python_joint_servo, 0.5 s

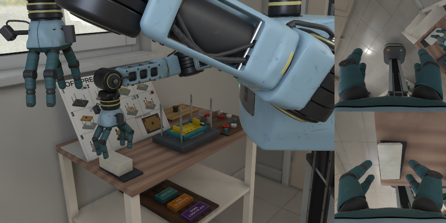R joints 64 49 -73 97 -107 89 -7, 488 -229 79, 0 0 -100, -61 -79 0, 75, tips 19 -46 131, 19 45 131, -19 46 131, -19 -46 131. L joints 119 24 -99 80 -65 97 -34, 495 87 347, 0 0 -100, 0 -100 0, 112, tips 19 66 131, 19 -66 131, -19 -66 131, -19 66 131. Torso joints 689. Base. Camera 214 658 489, 11 -95 -31, -99 -10 -3
right.servo_j([1.114, 0.859, -1.275, 1.692, -1.867, 1.547, -0.117])
right.gripper.move(0.075)
right.move_thumb(0.019, -0.046, 0.131)
right.move_index(0.019, 0.045, 0.131)
right.move_middle(-0.019, 0.046, 0.131)
right.move_ring(-0.019, -0.046, 0.131)
left.servo_j([2.071, 0.416, -1.733, 1.399, -1.131, 1.695, -0.598])
left.gripper.move(0.112)
left.move_thumb(0.019, 0.066, 0.131)
left.move_index(0.019, -0.066, 0.131)
left.move_middle(-0.019, -0.066, 0.131)
left.move_ring(-0.019, 0.066, 0.131)
torso.move(0.689)
base.move(0.000, 0.000, 0.000)

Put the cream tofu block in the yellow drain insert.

right.servo_j([1.054, 0.827, -1.310, 1.625, -1.921, 1.460, -0.138])
right.move_index(0.019, 0.046, 0.131)
right.move_middle(-0.019, 0.045, 0.131)
